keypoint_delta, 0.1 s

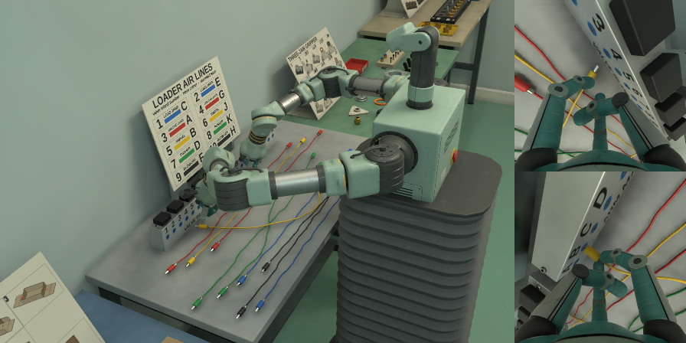R -100 1107 1742, -32 93 18, 82 37 -45, 16, tips 0 28 102, 9 3 143, -9 2 143. L -229 1107 1496, -30 93 21, -78 -37 51, 28, tips 0 -28 102, 16 -9 147, -16 -10 147. Base. Camera 1160, -3 54 84, 100 5 0

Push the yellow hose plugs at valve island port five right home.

R499499501504502498496499502t500500500i482494488m518495488 L500500500496499503503502498t500500500i501499501m500500501 B500500500
